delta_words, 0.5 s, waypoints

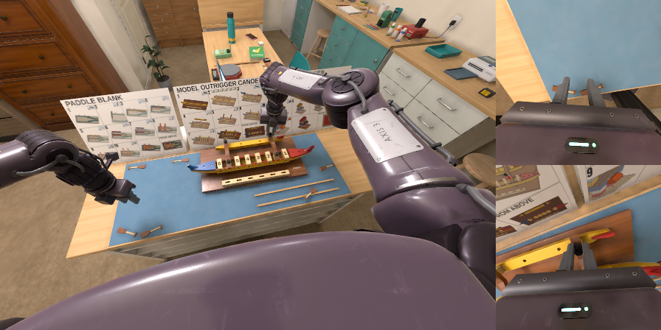R 109 576 558, 0 100 0, 100 0 -7, 15. L -413 555 213, 0 100 0, 100 0 -7, 32. Base. Camera 683, 0 84 54, 100 0 0

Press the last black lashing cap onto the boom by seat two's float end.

R down 5 near 1 tipaway 0 close 15 L right 0 B500500500
